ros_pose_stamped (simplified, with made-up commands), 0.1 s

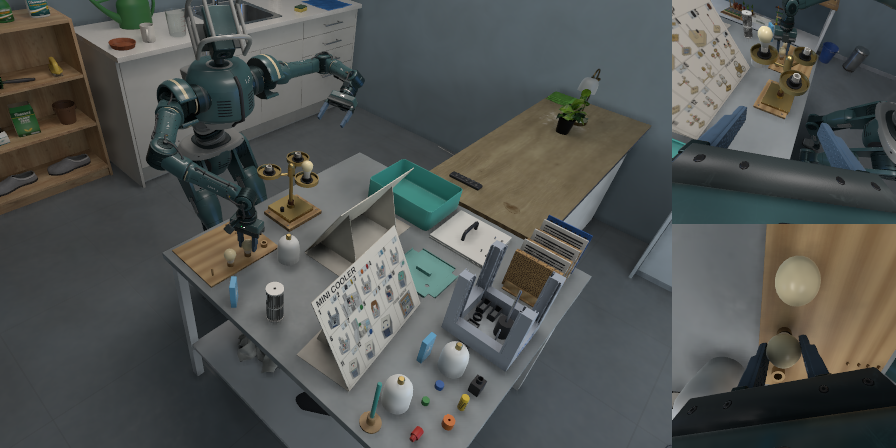R 527 -295 53, -2 0 -100, -94 -34 2, 41. L 394 263 309, 14 -81 -57, -99 -17 0, 99. Base. Camera 1527 -1063 1193, -48 61 -63, 74 67 8
right_pose: {position: {x: 0.5267, y: -0.2952, z: 0.0534}, orientation: {x: 0.820, y: -0.572, z: -0.007, w: 0.006}}
right_gripper: {position: 0.0413}
left_pose: {position: {x: 0.3941, y: 0.2631, z: 0.3093}, orientation: {x: 0.678, y: -0.570, z: 0.353, w: 0.300}}
left_gripper: {position: 0.0994}
base: {forward: 0.0000, left: 0.0000, turn_left: 0.000}

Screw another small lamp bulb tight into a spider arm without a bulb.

right_pose: {position: {x: 0.5268, y: -0.2953, z: 0.0535}, orientation: {x: 0.820, y: -0.572, z: -0.007, w: 0.006}}
right_gripper: {position: 0.0308}
base: {forward: 0.0000, left: 0.0001, turn_left: 0.000}
